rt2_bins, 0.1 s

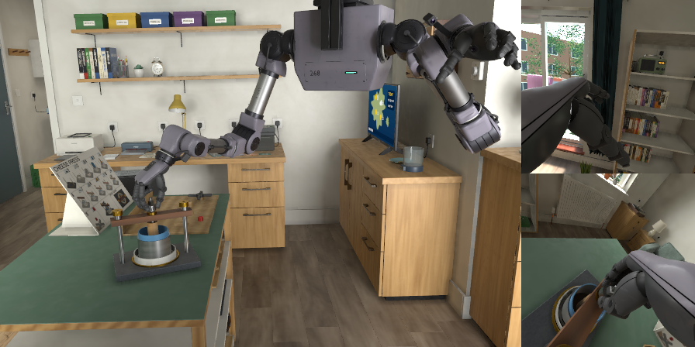R 506 -422 195, 0 1 -100, 90 -44 -1, 19, tips 16 32 123, 22 65 125, 5 67 125, -12 42 57, -27 39 52. L 566 430 598, 79 -15 -59, -46 -78 -42, 96, tips 15 12 123, 26 -105 124, 5 -106 125, -16 -106 122, -40 -102 103. Base. Camera 1455 509 607, -84 -48 -24, -49 87 -2

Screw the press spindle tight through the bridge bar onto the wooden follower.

0 129 127 128 128 127 85 244 128 128 128 128 128 128 128 128 128 128 128 128 128 128 128 128 128 128 128 128 128 0 128 128 128 128 128 128 128 128 128 128 128 128 128 128 128 128 128 128
